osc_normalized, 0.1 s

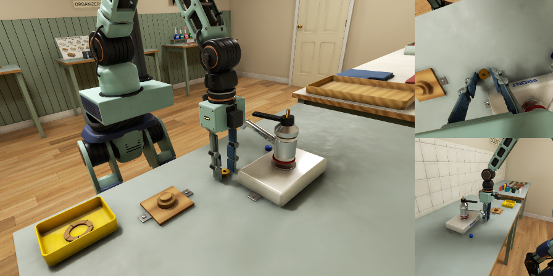R 477 58 25, 1 0 -100, 1 100 0, 39. Base. Camera 862 -307 374, -70 57 -44, 65 75 -6

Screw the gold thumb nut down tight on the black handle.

[0.000, 0.000, -0.002, 0.000, 0.000, 0.000, 0.78, 0.000, 0.000, 0.000]
